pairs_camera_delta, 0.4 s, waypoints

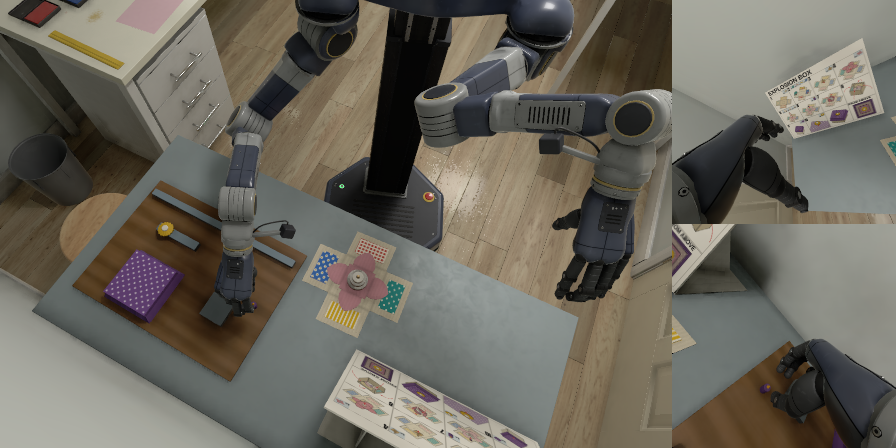R -194 164 972, -2 51 86, -11 85 -51, 28, tips 15 25 124, 24 69 125, 6 68 125, -10 40 66, -21 39 60. L 357 54 687, -1 43 90, 14 -89 43, 96, tips 15 12 123, 21 -106 124, 4 -106 125, -13 -107 122, -28 -104 102. Base. Camera 1020, 1 -44 -90

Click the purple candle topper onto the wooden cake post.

R: position x=+2 y=+19 z=+41 rotation rx=-0.3 ry=+0.3 rz=-0.1 grip=-1 thumb thumb_x=+1 thumb_y=+0 thumb_z=-1 index index_x=+0 index_y=+0 index_z=+0 middle middle_x=+0 middle_y=+0 middle_z=+0 little little_x=+1 little_y=+0 little_z=+0 | L: position x=+0 y=+0 z=+0 rotation rx=+0.0 ry=-0.1 rz=+0.1 | base forward=+0 left=+0 turn_left=+0.0
